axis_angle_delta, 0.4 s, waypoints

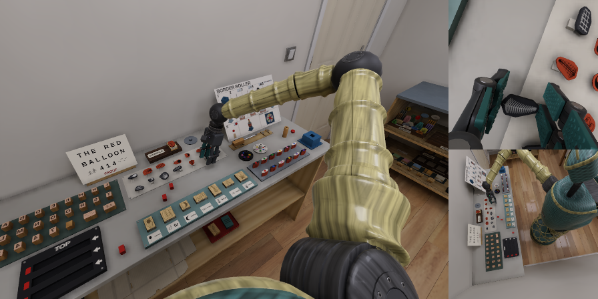R 695 -437 50, 4 30 -95, 100 -3 3, 46. Base. Head -40 40. Camera 115 -56 682, 59 -49 -65, -64 -77 0

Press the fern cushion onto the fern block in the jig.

position: -10.8 6.7 0.1; rotation: -0.94 0.19 -0.29 13.0; gripper: 4.0
base: 0.0 0.0 0.0
